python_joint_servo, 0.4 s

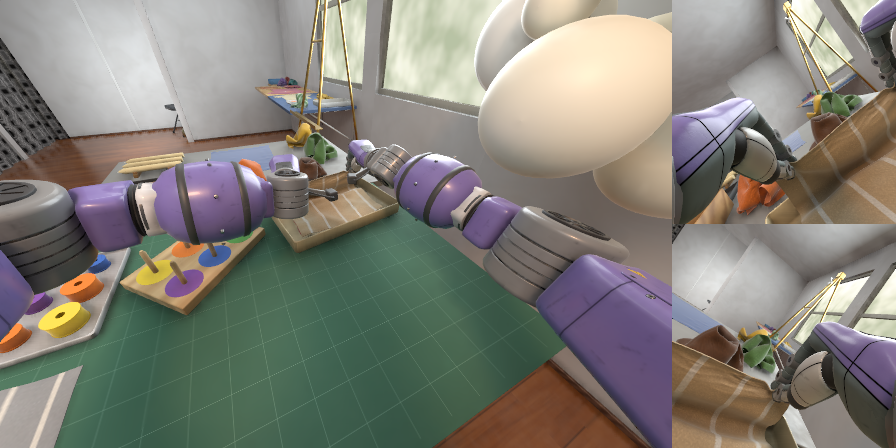R joints 115 14 -73 46 -150 20 -137, 856 -44 89, 61 19 -77, 74 22 64, 0, tips 15 40 125, 22 48 125, 4 50 126, -12 46 122. L joints 125 28 -98 88 10 -74 95, 753 118 89, 61 17 -77, -75 -20 -64, 0, tips 13 -39 125, 22 -50 126, 7 -49 125, -12 -47 122. Torso joints 246. Base. Head 0 37. Camera 219 0 362, 80 0 -60, 0 -100 0
right.servo_j([2.003, 0.239, -1.280, 0.802, -2.616, 0.345, -2.385])
right.gripper.move(0.000)
right.move_thumb(0.015, 0.040, 0.125)
right.move_index(0.022, 0.048, 0.125)
right.move_middle(0.004, 0.050, 0.126)
right.move_ring(-0.012, 0.046, 0.122)
left.servo_j([2.180, 0.489, -1.708, 1.542, 0.171, -1.291, 1.666])
left.gripper.move(0.000)
left.move_thumb(0.013, -0.039, 0.125)
left.move_index(0.022, -0.050, 0.126)
left.move_middle(0.007, -0.049, 0.125)
left.move_ring(-0.012, -0.047, 0.122)
torso.move(0.246)
base.move(0.000, 0.000, 0.000)
head.move(0.000, 0.649)

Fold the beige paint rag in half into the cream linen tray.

right.servo_j([2.034, 0.338, -1.340, 0.954, -2.466, 0.448, -2.442])
right.move_thumb(0.020, 0.078, 0.104)
right.move_index(0.018, 0.026, 0.113)
right.move_middle(0.006, 0.036, 0.118)
left.servo_j([2.194, 0.478, -1.669, 1.591, 0.290, -1.367, 1.614])
left.move_thumb(0.020, -0.079, 0.105)
left.move_index(0.018, -0.026, 0.114)
left.move_middle(0.005, -0.040, 0.120)
left.move_ring(-0.012, -0.048, 0.122)
head.move(0.002, 0.649)
